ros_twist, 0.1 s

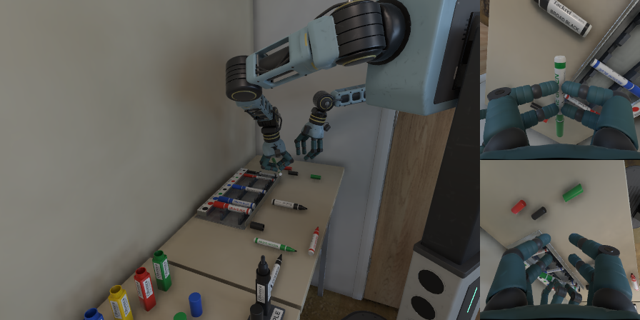R 475 -37 129, 15 20 -97, -98 -7 -16, 25, tips 18 -21 131, 19 21 131, -19 21 131, -19 -20 131. L 467 106 96, -5 -18 -98, 43 88 -19, 2, tips 19 9 107, 19 -9 107, -19 -9 108, -19 9 108. Base. Camera -323 719 576, 80 -45 -40, -51 -86 -4

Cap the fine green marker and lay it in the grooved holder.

right_twist: {linear: {x: -0.027, y: -0.118, z: -0.126}, angular: {x: -0.18, y: 0.50, z: -1.87}}
right_gripper: {position: 0.025}
right_thumb: {thumb_x: 0.000, thumb_y: 0.000, thumb_z: 0.000}
right_index: {index_x: 0.000, index_y: 0.000, index_z: 0.000}
right_middle: {middle_x: 0.000, middle_y: 0.000, middle_z: 0.000}
right_ring: {ring_x: 0.000, ring_y: 0.000, ring_z: 0.000}
left_twist: {linear: {x: 0.146, y: 0.043, z: -0.089}, angular: {x: -0.29, y: -0.05, z: 1.80}}
left_gripper: {position: 0.000}
left_thumb: {thumb_x: 0.000, thumb_y: 0.000, thumb_z: 0.000}
left_index: {index_x: 0.000, index_y: 0.000, index_z: 0.000}
left_middle: {middle_x: 0.000, middle_y: 0.000, middle_z: 0.000}
left_ring: {ring_x: 0.000, ring_y: 0.000, ring_z: 0.000}
cmd_vel: {linear: {x: 0.000, y: 0.000}, angular: {z: 0.00}}
